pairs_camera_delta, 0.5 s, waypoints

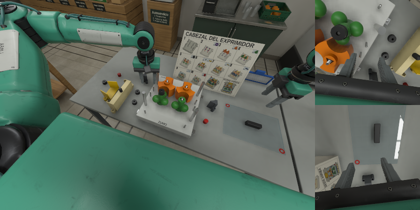R 483 -27 477, 0 55 84, -24 81 -53, 59. L -45 -122 550, 0 54 84, -100 -5 3, 49. Base. Camera 1386, 0 -54 -84

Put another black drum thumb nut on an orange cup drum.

R: position x=+0 y=+0 z=+0 rotation rx=+0.0 ry=-0.1 rz=-0.1 | L: position x=-68 y=+1 z=+87 rotation rx=-0.4 ry=-21.8 rz=-34.1 grip=+7 | base forward=+0 left=+0 turn_left=+0.0
